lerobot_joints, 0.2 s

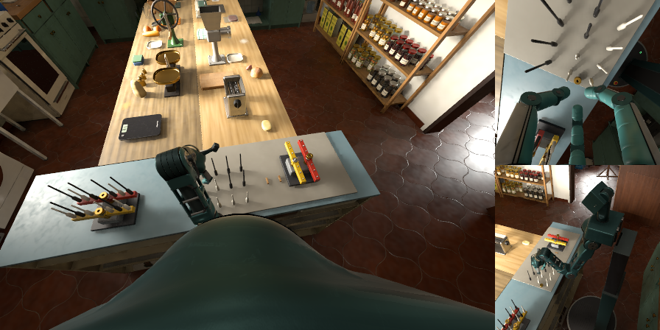R joints -28 17 132 -20 -109 -165, 424 137 191, 5 0 -100, -100 1 -5, 28, tips 0 -23 153, 19 11 152, -19 11 153. Torso joints 753. Base. Camera 98 -6 774, 53 -5 -85, -10 -100 0
{"j1.pos": -27.9, "j2.pos": 16.7, "j3.pos": 132.5, "j4.pos": -20.4, "j5.pos": -108.7, "j6.pos": -165.1, "grip.pos": 19, "thumb_x.pos": 0.0, "thumb_y.pos": -22.6, "thumb_z.pos": 152.6, "index_x.pos": 19.1, "index_y.pos": 11.0, "index_z.pos": 152.1, "middle_x.pos": -19.3, "middle_y.pos": 11.1, "middle_z.pos": 152.5, "t1.pos": 753.4, "forward.pos": 0.0, "left.pos": 0.0, "turn_left.pos": 0.0}

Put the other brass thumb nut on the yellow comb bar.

{"j1.pos": -29.9, "j2.pos": 11.8, "j3.pos": 126.7, "j4.pos": -15.1, "j5.pos": -99.4, "j6.pos": -164.6, "grip.pos": 19, "thumb_x.pos": 0.0, "thumb_y.pos": -22.0, "thumb_z.pos": 151.9, "index_x.pos": 19.2, "index_y.pos": 11.1, "index_z.pos": 152.1, "middle_x.pos": -19.6, "middle_y.pos": 10.8, "middle_z.pos": 152.5, "t1.pos": 753.3, "forward.pos": 0.0, "left.pos": 0.0, "turn_left.pos": 0.0}
